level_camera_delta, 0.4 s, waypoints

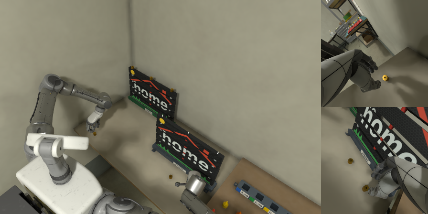R 216 1196 657, 0 100 0, 21 0 98, 34, tips 14 26 135, 25 75 135, 7 76 135, -11 43 71. L -401 1195 1064, 3 100 1, 66 -3 75, 33, tips 15 -26 134, 26 -76 135, 7 -76 135, -11 -43 71. Base. Camera 1270, 3 68 74, 100 -4 0

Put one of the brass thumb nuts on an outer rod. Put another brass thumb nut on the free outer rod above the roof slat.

R500500500501501501499t500500500i500500500m500499500r500500499 L491504504499500503501t500500500i500501500m500500500r500500500 B500500500
